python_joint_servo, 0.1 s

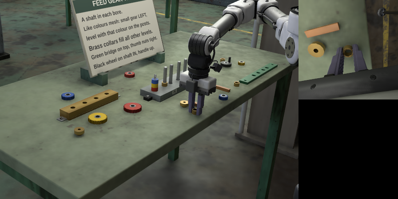R joints 45 99 -98 141 -90 78 4, 519 125 834, -1 0 -100, -100 -1 1, 20. Torso joints 603. Base. Camera -115 1162 1411, 57 -71 -41, -77 -64 4
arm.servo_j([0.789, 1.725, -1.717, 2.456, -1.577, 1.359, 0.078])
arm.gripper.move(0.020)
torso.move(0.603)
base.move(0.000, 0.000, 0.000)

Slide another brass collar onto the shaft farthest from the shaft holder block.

arm.servo_j([0.794, 1.732, -1.700, 2.456, -1.559, 1.364, 0.073])
arm.gripper.move(0.000)
